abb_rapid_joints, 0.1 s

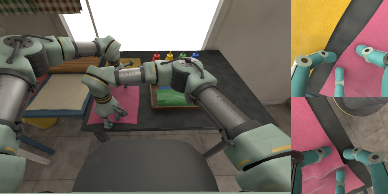R joints 84 -10 -93 88 -124 104 124, 370 157 15, -9 1 -100, -50 86 5, 38, tips 0 -26 144, 14 8 143, -33 21 145. L joints 96 22 -113 72 -106 82 -95, 618 153 16, 9 1 -100, -50 -86 -5, 39, tips 0 42 146, 13 -7 143, -22 -13 144. Torso joints 280. Base. Head 0 50. Camera 103 1 511, 64 0 -77, 0 -100 0
T_ROB_R: MoveAbsJ [84.1,-9.7,-93.1,87.5,-123.9,104.4,124.4], vmax, fine, tool0;
T_ROB_R: g_MoveTo 38.4;
T_ROB_R: Set_thumb [0.0,-26.4,144.4];
T_ROB_R: Set_index [13.9,8.1,142.9];
T_ROB_R: Set_middle [-32.9,21.3,145.3];
T_ROB_L: MoveAbsJ [96.1,21.8,-112.6,72.0,-106.2,82.2,-94.9], vmax, fine, tool0;
T_ROB_L: g_MoveTo 38.8;
T_ROB_L: Set_thumb [0.0,42.2,145.6];
T_ROB_L: Set_index [13.0,-7.3,142.9];
T_ROB_L: Set_middle [-21.7,-12.6,143.7];
Set_torso [280.5];
Set_base [0.0,0.0,0.0];
Set_head [-0.1,50.0];

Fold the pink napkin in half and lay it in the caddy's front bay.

T_ROB_R: MoveAbsJ [84.0,-9.7,-93.2,87.1,-123.7,104.4,124.0], vmax, fine, tool0;
T_ROB_R: g_MoveTo 25.4;
T_ROB_R: Set_thumb [0.0,-20.7,143.1];
T_ROB_R: Set_index [9.5,5.7,141.5];
T_ROB_R: Set_middle [-25.0,14.4,143.8];
T_ROB_L: MoveAbsJ [96.0,21.9,-112.7,72.3,-106.4,82.1,-94.7], vmax, fine, tool0;
T_ROB_L: g_MoveTo 25.8;
T_ROB_L: Set_thumb [0.0,33.2,144.6];
T_ROB_L: Set_index [8.7,-5.2,141.8];
T_ROB_L: Set_middle [-16.0,-9.2,142.3];
Set_base [-0.1,-0.1,0.0];
